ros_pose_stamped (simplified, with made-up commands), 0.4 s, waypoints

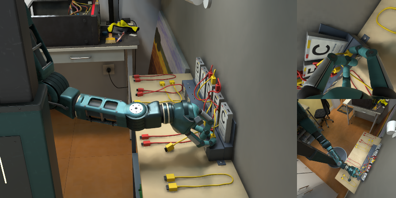R -47 -574 69, 2 -80 -60, 3 60 -80, 21, tips 0 22 125, 15 9 150, -15 9 150. Base. Camera -929 -283 688, 87 -10 -48, -11 -99 0
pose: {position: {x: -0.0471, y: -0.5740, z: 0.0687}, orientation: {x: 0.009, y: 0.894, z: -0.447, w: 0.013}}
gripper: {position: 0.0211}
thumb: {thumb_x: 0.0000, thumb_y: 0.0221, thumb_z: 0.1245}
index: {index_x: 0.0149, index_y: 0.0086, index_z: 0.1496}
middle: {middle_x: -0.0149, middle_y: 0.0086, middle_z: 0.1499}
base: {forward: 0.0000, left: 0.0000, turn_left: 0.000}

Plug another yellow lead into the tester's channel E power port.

pose: {position: {x: -0.0473, y: -0.5739, z: 0.0667}, orientation: {x: 0.011, y: 0.897, z: -0.442, w: 0.014}}
gripper: {position: 0.0073}
thumb: {thumb_x: 0.0000, thumb_y: 0.0217, thumb_z: 0.1239}
index: {index_x: -0.0066, index_y: -0.0034, index_z: 0.1365}
middle: {middle_x: 0.0060, middle_y: -0.0038, middle_z: 0.1380}
base: {forward: 0.0001, left: 0.0000, turn_left: 0.000}
